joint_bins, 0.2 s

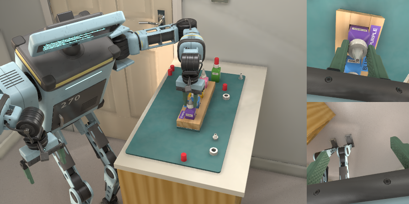R joints 9 126 25 128 117 -70 48, 384 -314 195, 0 0 -100, 0 -100 0, 110. L joints 122 71 -89 121 93 -92 -16, 427 340 126, 0 0 -100, -91 -40 0, 32. Torso joints 380. Base. Camera 1264 -571 1074, -61 51 -60, 68 73 -6

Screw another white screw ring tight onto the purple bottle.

128 128 128 128 128 128 128 255 124 128 132 129 126 127 47 63 128 128 128 128
